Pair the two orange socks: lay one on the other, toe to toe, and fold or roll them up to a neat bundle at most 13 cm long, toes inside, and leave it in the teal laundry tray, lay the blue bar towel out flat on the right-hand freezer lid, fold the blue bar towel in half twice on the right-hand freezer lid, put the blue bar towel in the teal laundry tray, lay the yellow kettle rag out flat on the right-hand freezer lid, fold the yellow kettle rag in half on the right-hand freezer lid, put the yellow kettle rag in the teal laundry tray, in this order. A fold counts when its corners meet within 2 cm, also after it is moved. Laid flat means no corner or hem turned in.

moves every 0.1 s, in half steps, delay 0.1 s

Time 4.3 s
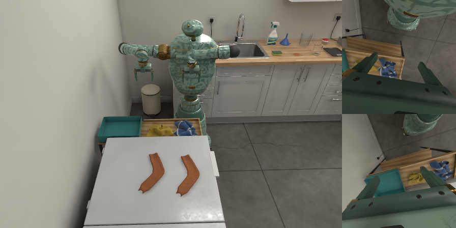C538 R445731650500600500600500495110e403691707 L534740657500600500600500496110e603670640

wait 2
R501500498498500499500
R503502492496498499500
R503502486494498500500
R503502480490498498500
R503504474486496497500
R504506467484494498500
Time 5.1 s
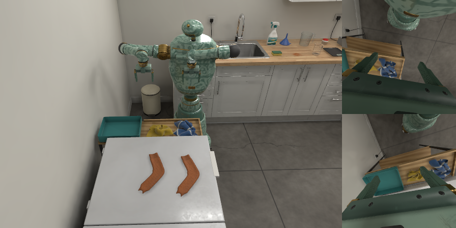C538 R445732646501600494600499497110e403691707 L534740657500600501600500497110e603670640

R504504459479494499500
R505502451475492499500
R505500444471488498500e499502504
R506496438466484500500e499502504
R505492429461480503500e499504502
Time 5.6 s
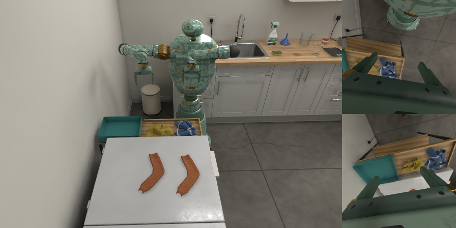C538 R446733633503596473600498506110e403691706 L534740657500600501600500497110e603670640

R506486426457478506500
R506478421452474508500
R508468420448470513500
R513458419445466516500 L501498503
R518450423443460522500
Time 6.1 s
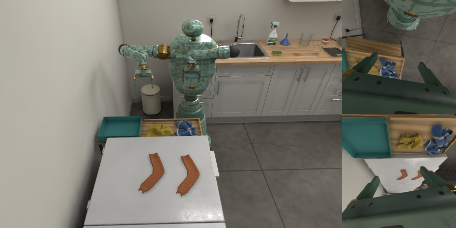C538 R448727613506578438595514527110e403693706 L534740657500600500600500496110e603670640

R522442429438456529500
R531434439434452533500e498508506
R541430451432450539500e499502504
R552428468430446545500
R562432487428444550500
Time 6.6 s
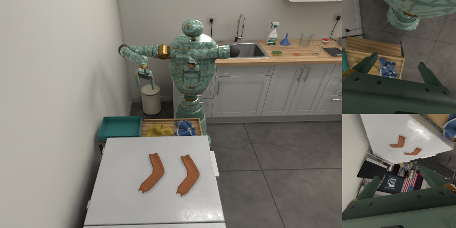C538 R456711596521539410567561542110e403694705 L534740657500600500600500496110e603670640

R573434503427442554500
R579444523428442557500
R585454542425438560500
R586468557427438560500
R581482568429438561500
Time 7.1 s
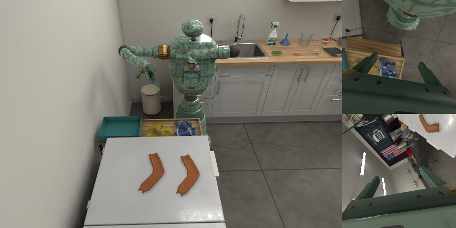C538 R476697600560502420505600507110e403696705 L534740657500600501600500497110e603670640

R574496576430438562500e498498493
R564514581432438562500e500504489
R548534579439440563500
R529546572444442565500
R513558564451442565500e502492482
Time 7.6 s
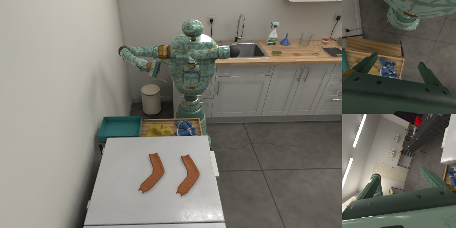C538 R493701620591512461465574442110e403695702 L534740657500600501600500496110e603670640

R493568553457446565500
R475576544461450565500 L500500500
R459572532468454565500e505492481
R445568522474458565500e505494481
R434562512480464561500e504496482
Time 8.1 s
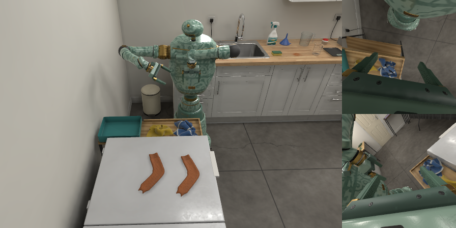C538 R487719631582557490470526408110e405693698 L534740657500600501600500497110e603670640

R428554505483468558500e507492481
R423544500488474557500e504496482
R423534495491480554500e506494483
R424524493495484549500e506492485
R428514493497488544500e506494485
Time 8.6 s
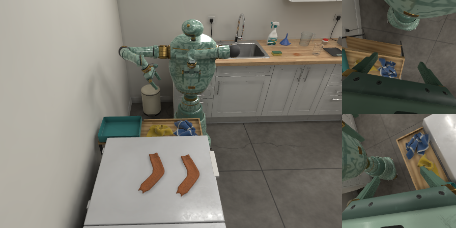C538 R468731632545589498487504401110e406692694 L534741657500600501600500496110e603670640

R434506493498492540500e506496485
R441502493500494536500e506496485
R449498494499496532500e505498487
R455496494500498528500e504498489
R461496496501500522500e503500491
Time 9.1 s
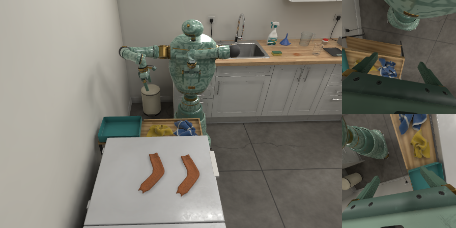C538 R452732630515599499492500400110e407692691 L534740657500600501600500496110e603670640

R469494497500502517500e503500492
R475494499501502515500e502498494
R481494499500502513500e502500494
R487496500499502508500
R494498500500500504500
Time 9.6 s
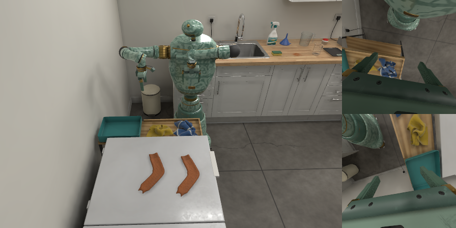C538 R445731630501600500491500400110e407692690 L534740657500600501600500497110e603670640

hold
R500498500
hold
hold
hold
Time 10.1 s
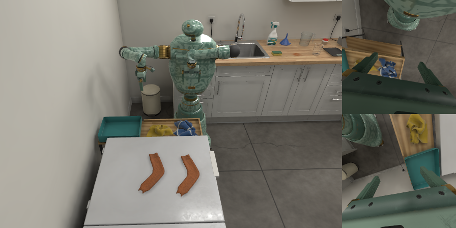C538 R444731630500600500491500400110e407692690 L534740657500600501600500497110e603670640

R500504500 L500504500
R500516500e499522497 L500516500e500516496
R500530500e498542493 L500528500e499530491
R500540500e496552492 L501540498e498542489
R501548498e496554494 L501548498e497548486
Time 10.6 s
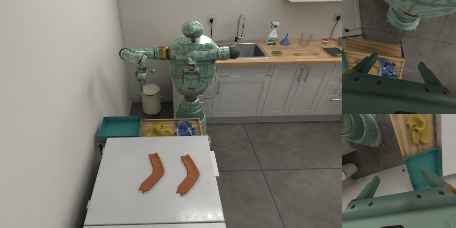C538 R444736629500600500491500400110e407699689 L534745657500600501600500497110e602676638

R500558500e496560494 L502558501e494554483
R500552500e496556494 L499552502502500501500e495550483
R500544500502500501500e496550492 L500544500e497544486
R502538501e496546492 L502538501e497542486
R501536503e498542495 L502536501e496538488
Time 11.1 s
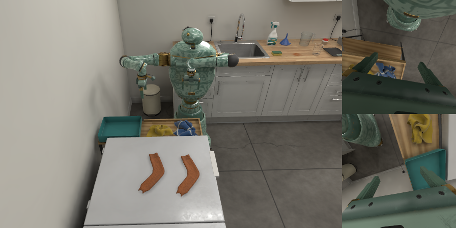C538 R444750629500600501491501400110e405713687 L534759657500600502600500497110e601689634

R499534502e495542496 L500536500e495540485
R499534502e497542497 L499538497503500499500e497544484
R500534500e496542494 L500540496e498546482
R502540501e496548494 L501548492504500500500e499554480
R502542501e496554494 L499554491506500500500e500560477
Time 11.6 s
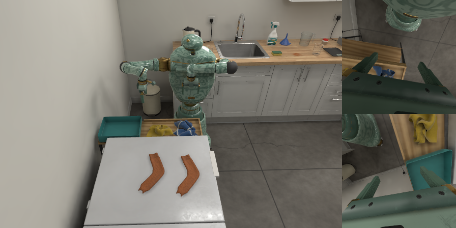C538 R444759629500600501491501400110e404725686 L534769656500600503600500497110e600701629

R500540500e496552494 L499552491506500500500e500558477
R499540502e495548496 L501550492504500500500e499556478
R501540503e495550496 L501552492504500500500e500558477
R501536503e496550494 L501548492506500500500e499556478
R501526503498500499500e496546494 L500536494e501546481
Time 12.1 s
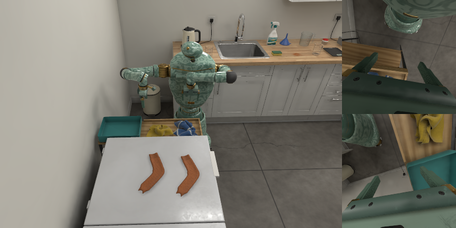C538 R444770629500600501491501400110e403738684 L534784653501600508600500497110e600716623

Re497530497 L499518497502500501500e499524491
R500500504 Le499506497
hold
hold
hold
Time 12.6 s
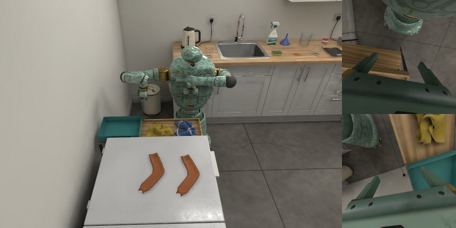C538 R444772630500600500491500400110e403742684 L533787653500600510600500496110e600719622

hold
R500500500 B500503498
B500510490
B500521479
B501533469
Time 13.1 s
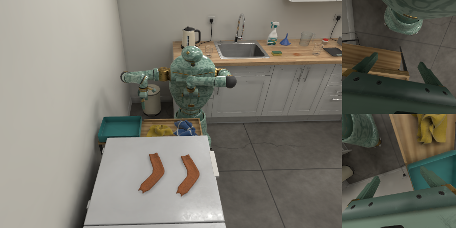C538 R445773631500600500489500401110e406742688 L534787653501599510600500495110e601719620

B502543460
B502551451
B503558444
B504564439
B504566436
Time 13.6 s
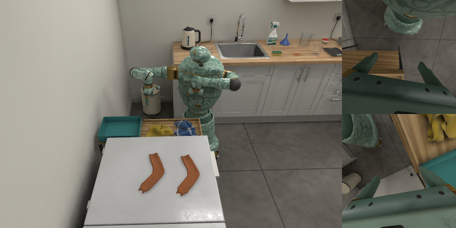C538 R455773646500600500472500404110e429742710 L547787652502599510597500477110e608719607

B504567435
L500500500 B504567436
B503563440
B503558444
B502551451
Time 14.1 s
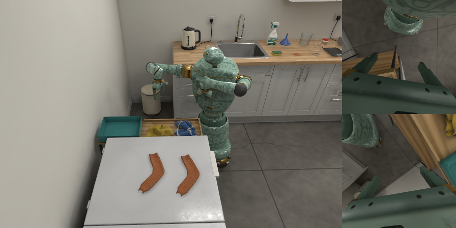C538 R473773662500600500450500413110e461742730 L565787647504599509590500456110e612719589

B502543458
B501534467
B501523478
B500511490
B501506494
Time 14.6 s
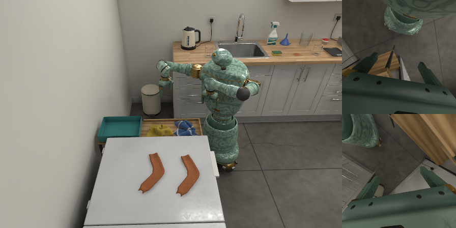C538 R484773669500600500440500420110e478742737 L573787642505599509583500445110e613719581

B503511490
B506522480
B510533470
B513542461
B515549453
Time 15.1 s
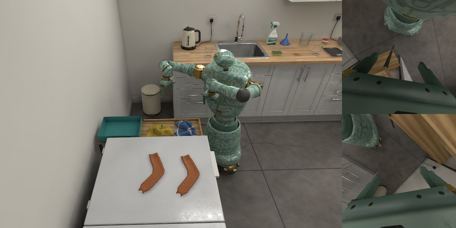C538 R489773670500600500435500424110e490742738 L575787637506599508579500439110e611719571

B518556447
B520560443
B521564440
B521565439
B521565439
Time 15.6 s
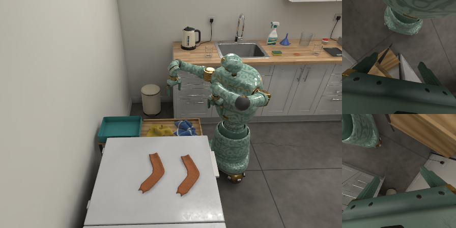C538 R504773670500600500421500439110e519742737 L582787620508599507565500424110e603719548

B521561442
B519558445
B517552451
B514545458
B511536466
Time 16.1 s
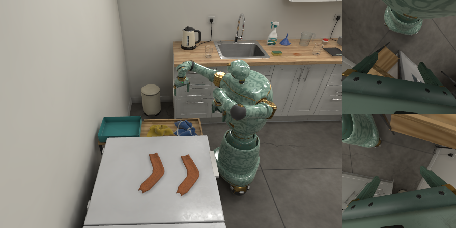C538 R518773667500600500410500457110e546742730 L584787603509599505549500413110e591719528

B507526476
B505516485
B502507494
B502507496
B504514492
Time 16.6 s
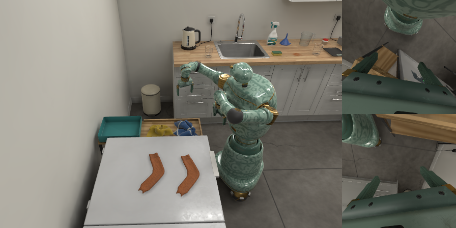C538 R523773666500600500407500463110e553742727 L584787597509599504543500410110e588719523

B508525485
B511535479
B514544474
B516551470
B518557466
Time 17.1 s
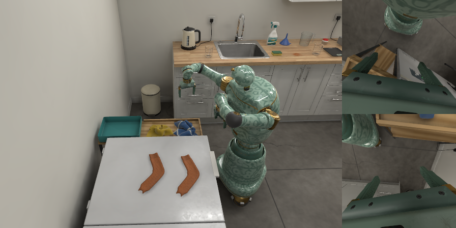C538 R528773657500600500405500469110e563742715 L585787584509599503536500407110e582719509

B520561464
B521564462
B522566461
B522566461
B521565462
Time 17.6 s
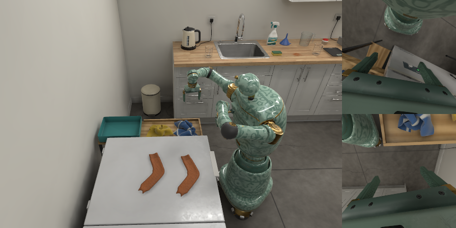C538 R537773639500600500402500482110e580742691 L583787559510599502523500403110e569719484

B520562463
B519557466
B516550471
B514544474
B511536479
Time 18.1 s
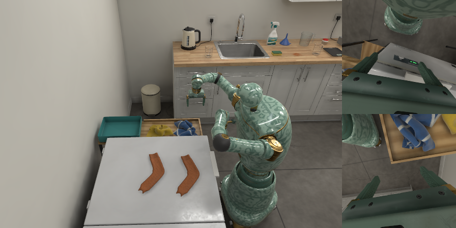C538 R542773622500600500400500495110e591742669 L578787537510599501511500401110e556719465

B508526484
B505516490
B502508496
B502507498
B506513495
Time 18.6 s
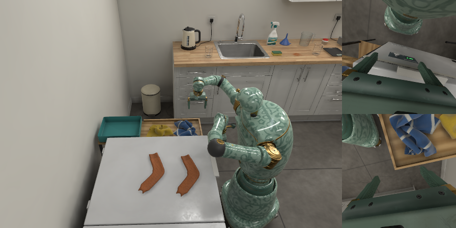C538 R543773616500600500400500499110e593742662 L575787530510599501507500400110e551719460

B511523491
B515533488
B518541485
B521547482
B523551481
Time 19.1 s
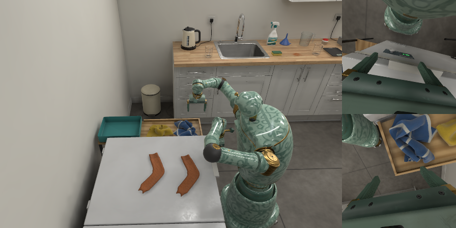C538 R541773605500600500400500503110e592742646 L569787517510599500503500400110e541719446

B524551481
B524551481
B522549481
B520544483
B517537486
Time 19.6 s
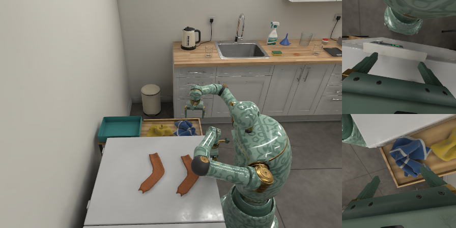C538 R535773585500600500401500510110e590742624 L557787495510599500496500400110e524719427

B513529490
B508519493
B504509497
hold
hold
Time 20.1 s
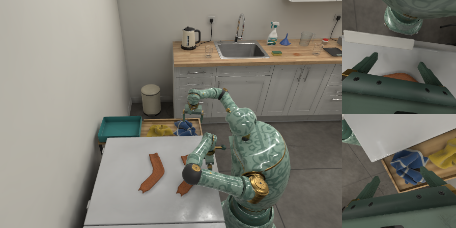C538 R532773577500600500401500513110e588742616 L552787486510599499493500400110e519719421

hold
hold
hold
hold
R472504473500500500489 L460498487497482501490
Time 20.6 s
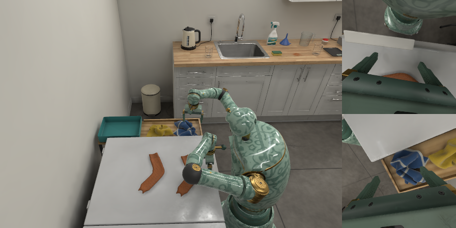C538 R532773577500600500401500513110e588742616 L552787487510599499493500400110e519719421

R442508444501500498478 L419496477497462501480
R427512431 L398496471497456501500
R429512433501500498488 L400496472496456500490
R432510435498500499500 L403494473495456502500
R429510433498500499489 L401494472495454502490
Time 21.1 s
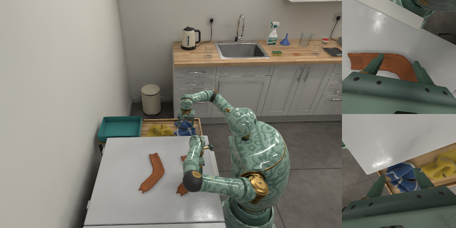C538 R516776563502600500401502513076e564742607 L530787481510599499526497404080e519720409

R427512433 L400496472497454503500
R427512433500500500489 L400496472497454503490
R429512431 L400496472497456503500
R429510433500500500489 L400494472495456502490
R429510433 L399494474495456502500
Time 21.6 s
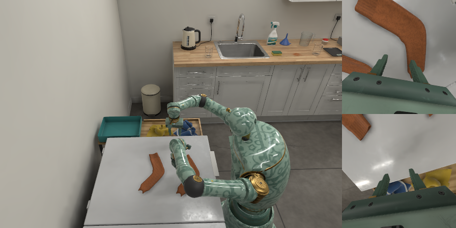C538 R497779545504600500401504513043e544742591 L503786474509600499563494423050e519721405

R429510433498500499500 L401496474497454503500
R429510433 L401496474497454503500
R427512433500500500500 L401496474497456503500
R427510433500500500500 L399496474497456503500
R430510434 L403496475497456503500
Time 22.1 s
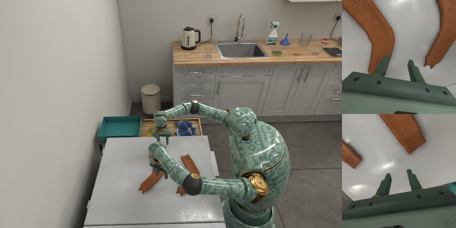C538 R477782528506600499401506513043e530741568 L476785467508600499589492455050e517724412

R432508437500500500500 L406496476497458503500
R437508445 L416496480497462503500
R458504463499500502500 L443498486497474503500
R481502482 L474498495499488502500
R493498495 L491498501
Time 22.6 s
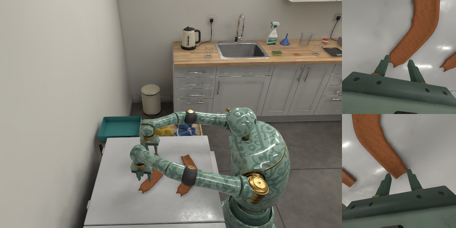C538 R463785514508600499401508513043e524739544 L456785461508600499599492486050e516730428

L497498501499500502500
hold
hold
hold
hold
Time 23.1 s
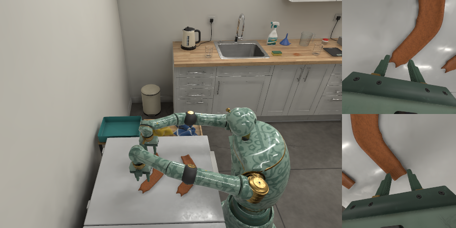C538 R462785514507600499401507513043e524739544 L455785461507600499599493486050e516731429

L502498501
R502496501
L502496501
hold
hold
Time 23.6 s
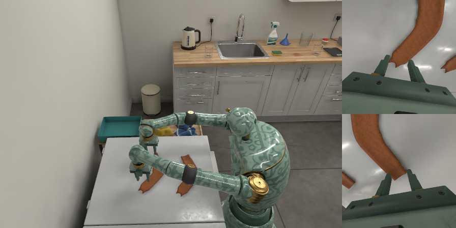C538 R462784514507600499401507513043e524739544 L455784461507600499599493486050e516730429

hold
R497518501 L497518501
R495536502 L495536502
R495544502 L495544502
R496538500 L496538500500498500500
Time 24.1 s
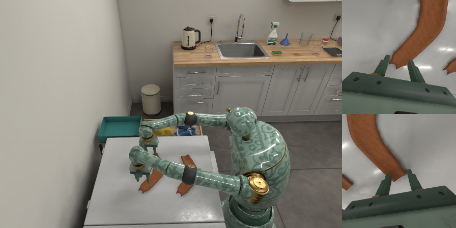C538 R461790515507600499401507513043e524742543 L454789462507600499599493486050e516734431

R500530500 L499532502
R500524500 L499526502
R500514500 L500514500
hold
L500500500
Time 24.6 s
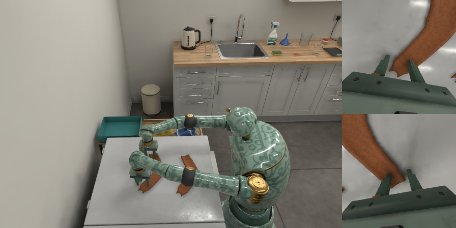C538 R461795515506600499401506513043e524745543 L454796462507600499599493487050e516738431

hold
hold
hold
hold
L498500499
